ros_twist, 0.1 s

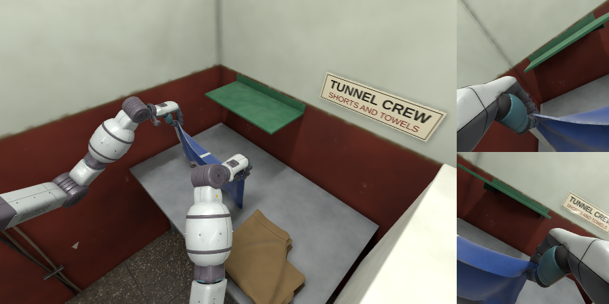R 888 -69 229, 38 5 -92, 92 -9 38, 0, tips 21 45 154, 28 67 155, 5 64 155. L 910 357 276, 37 5 -93, -92 -12 -37, 0, tips 20 -48 153, 31 -63 155, 5 -63 156. Base. Camera 364 -480 952, 55 50 -67, 68 -74 0

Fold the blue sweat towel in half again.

right_twist: {linear: {x: -0.058, y: 0.001, z: -0.062}, angular: {x: 0.00, y: 0.00, z: 0.00}}
right_gripper: {position: 0.000}
right_thumb: {thumb_x: 0.000, thumb_y: 0.000, thumb_z: 0.000}
right_index: {index_x: 0.000, index_y: 0.000, index_z: 0.000}
right_middle: {middle_x: 0.000, middle_y: 0.000, middle_z: 0.000}
left_twist: {linear: {x: -0.076, y: 0.007, z: -0.070}, angular: {x: 0.00, y: 0.00, z: 0.00}}
left_gripper: {position: 0.000}
left_thumb: {thumb_x: 0.000, thumb_y: 0.000, thumb_z: 0.000}
left_index: {index_x: 0.000, index_y: 0.000, index_z: 0.000}
left_middle: {middle_x: 0.000, middle_y: 0.000, middle_z: 0.000}
cmd_vel: {linear: {x: 0.000, y: 0.000}, angular: {z: 0.00}}
